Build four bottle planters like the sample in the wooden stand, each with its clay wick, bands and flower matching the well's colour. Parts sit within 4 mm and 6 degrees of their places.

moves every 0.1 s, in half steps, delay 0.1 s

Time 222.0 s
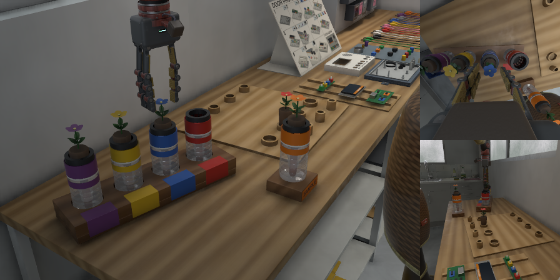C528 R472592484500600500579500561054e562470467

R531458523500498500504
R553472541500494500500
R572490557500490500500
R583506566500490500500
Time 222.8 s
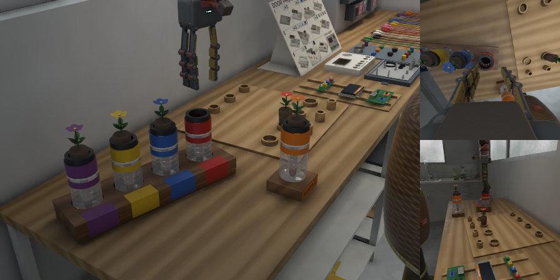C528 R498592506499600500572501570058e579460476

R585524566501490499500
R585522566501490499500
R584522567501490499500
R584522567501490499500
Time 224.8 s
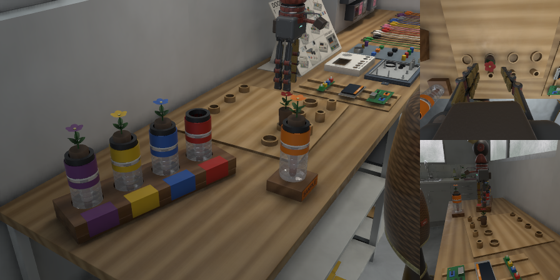C528 R553612550500600500554500584058e598462500

R504528499
R504544499
R503550500
R503554500
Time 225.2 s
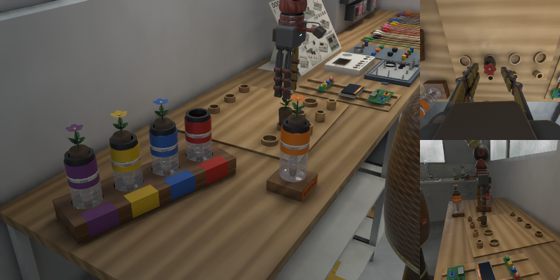C528 R553620551500600500554500584058e595465503

R503552497
R503544497
R503532500
R504518499
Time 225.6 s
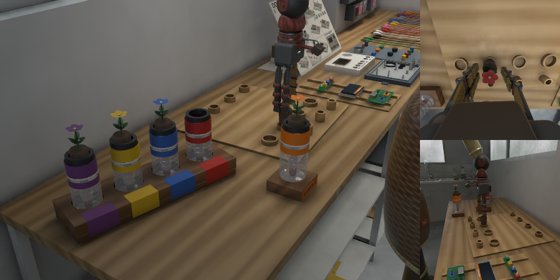C528 R553631550500600500554500584058e590473508

hold
hold
R503496500500500500478
hold
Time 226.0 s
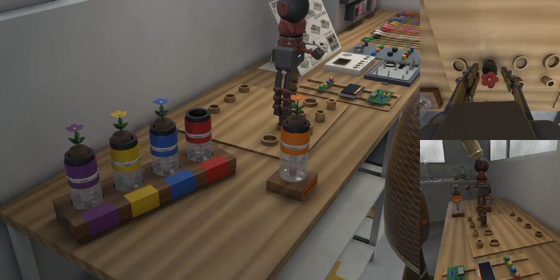C528 R553632550500600500554500584058e590474508

hold
R501496499
hold
hold
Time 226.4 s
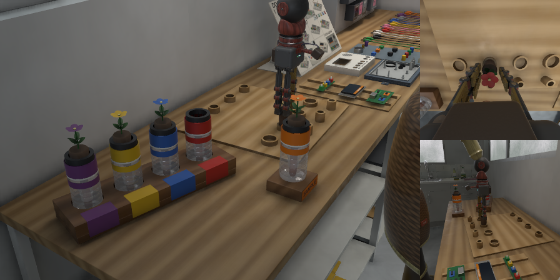C528 R553632550500600500554500584043e590474508

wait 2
R503494500
R503480500
R501464499
R499452496
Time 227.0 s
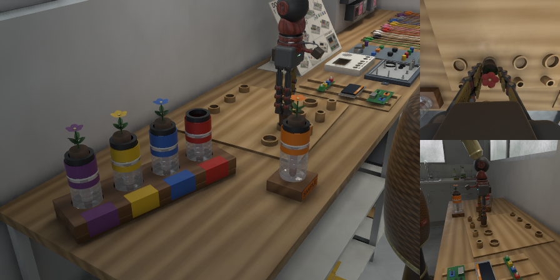C528 R553631550500600500554500584038e591473508

R492448488
R472442474500504500500
R451440457500508500500
R435442445500510500500
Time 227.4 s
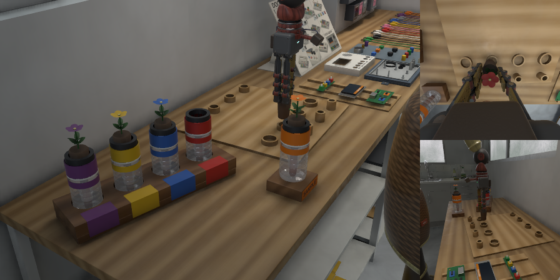C528 R549619547500600500556500583038e593465499

R429444438497512500500
R426446435499512501500
R427448436499512501500
R427450436499512501500
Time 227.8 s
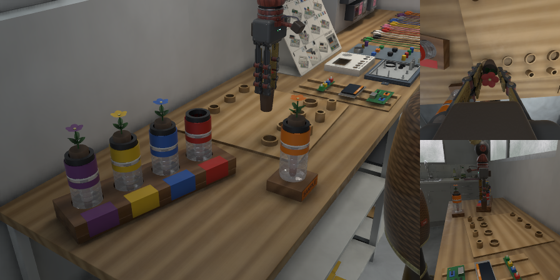C528 R535609536500600501562499579038e590461492

R424450436499514501500
R425450433499514501500
R426448435499512501500
R426450435497512500500
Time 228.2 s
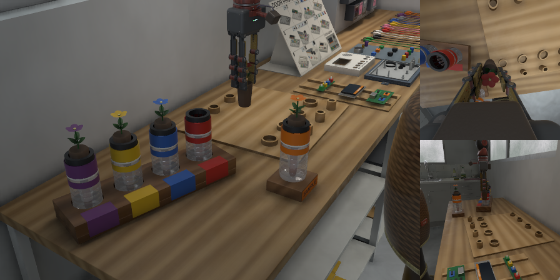C528 R519600522500600501569499572038e587459483

R424452436497512500500
R423458435499512501500
R426464435499512501500
R438484443499510501500
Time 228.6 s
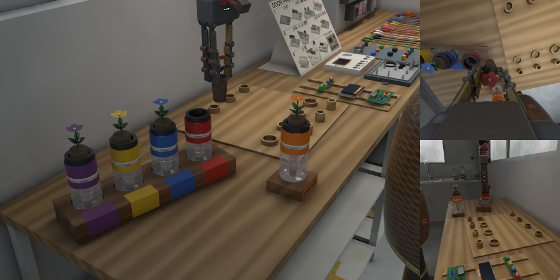C528 R500589507501600501576499565038e580459475

R450502456500508503500
R473520476499506501500
R492526491
R501518499
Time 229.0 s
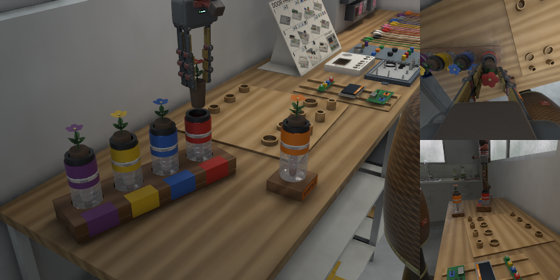C528 R491590499501600501579499561038e575462473

hold
Re490498504
hold
hold
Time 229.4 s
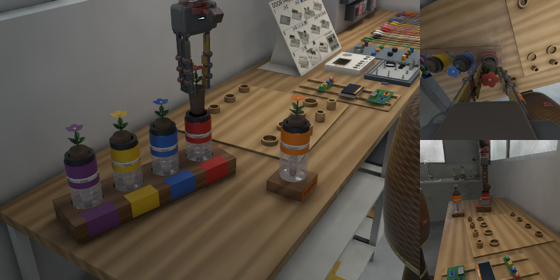C528 R491593499500600500579500561038e574463474

R504506499
R506514498
R506522498
R501526499
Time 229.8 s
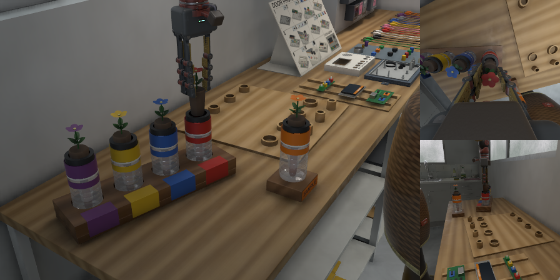C528 R491595499500600500579500561038e573463474

R503528500
R503528500
R504526499
R504524499
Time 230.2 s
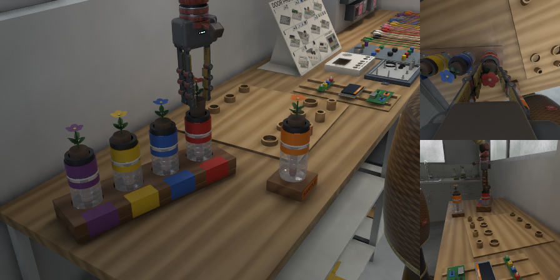C528 R491601499500600500579500561038e570466475

R504518499
R503512500501500501516
hold
hold
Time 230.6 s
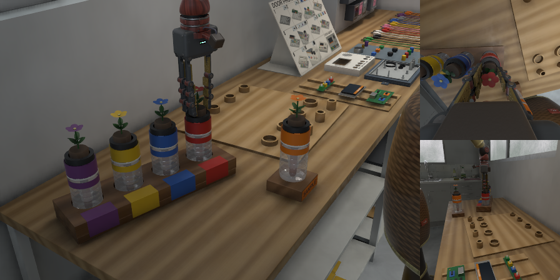C528 R491606499500600500579500561038e568469475

R504496499
hold
hold
R501494499
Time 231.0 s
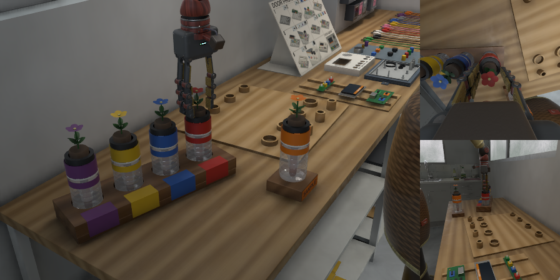C528 R491607499500600500579500561055e568468475

R501480499
R503464500
R503446500
R504436499
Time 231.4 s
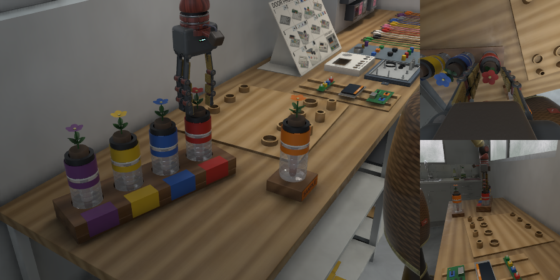C528 R491602499500600500579500561055e571466474

R504430499
R506430498499500499540
R508424491499500499540
R517424480500500500540
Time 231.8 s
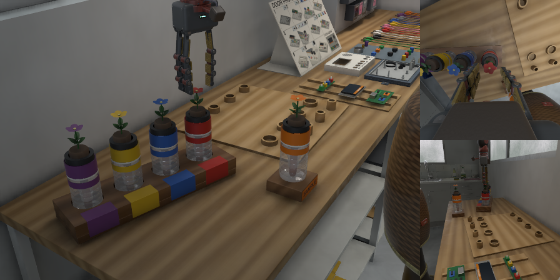C528 R492588499500600500579500561055e577460472

R535436458500500500540
R550454439500500500540
R556472431500500500540
R555484432499500499539
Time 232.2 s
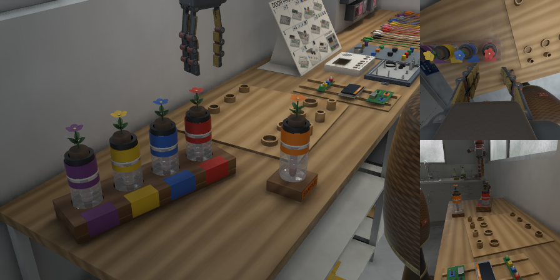C528 R498578491499600500579500561061e585453468

R543492449499500499500
R529494466
R515496484
hold
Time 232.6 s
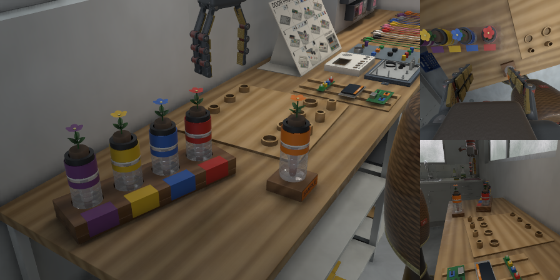C528 R507576479500600500579500561099e594449462

hold
hold
hold
hold
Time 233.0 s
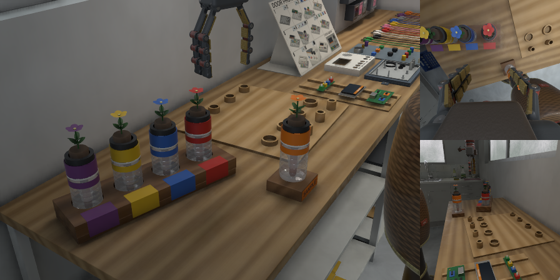C528 R507576479500600500579500561100e594449463

hold
hold
hold
hold
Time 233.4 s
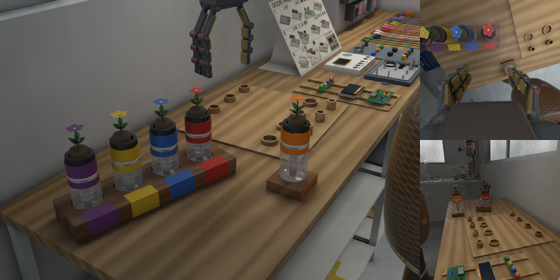C528 R507576479500600500579500561100e594449463

hold
hold
